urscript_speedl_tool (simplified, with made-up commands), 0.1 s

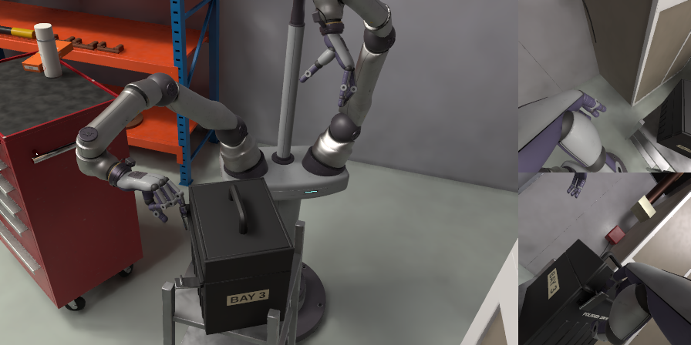R -180 791 885, 52 79 -33, 76 -60 -24, 24, tips 17 21 137, 26 86 139, 6 36 98, -11 31 88. L 208 552 1154, -41 90 -17, -84 -30 45, 106, tips 17 12 136, 28 -115 137, 5 -116 138, -18 -116 134. Camera 1825, 3 59 81, 100 -6 0

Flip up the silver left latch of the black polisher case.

right: speedl(in_tool([-0.042, -0.075, 0.001, 0.00, 0.00, 0.00]), a=5)
right: rq_move(204)
right: set_thumb([0.000, 0.000, 0.000])
right: set_index([0.000, -0.009, 0.000])
right: set_middle([0.000, 0.000, 0.000])
right: set_ring([0.000, 0.000, 0.000])
left: speedl(in_tool([0.000, 0.000, 0.000, 0.00, 0.00, 0.00]), a=5)
left: rq_move(0)
left: set_thumb([0.000, 0.000, 0.000])
left: set_index([0.000, 0.000, 0.000])
left: set_middle([0.000, 0.000, 0.000])
left: set_ring([0.000, 0.000, 0.000])
